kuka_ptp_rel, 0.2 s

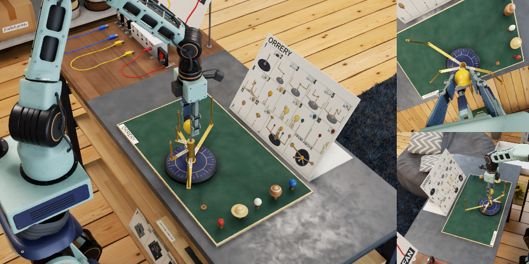R joints -43 31 -59 117 35 51 152, 448 -38 186, 0 0 -100, -12 -99 0, 40. Torso joints 410. Base. Camera -186 -1033 1242, 41 61 -68, 84 -55 1

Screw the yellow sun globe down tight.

PTP_REL {A1 -0.10, A2 -0.15, A3 -0.11, A4 -0.02, A5 -0.18, A6 0.09, A7 0.13}
GRIP(29.9)
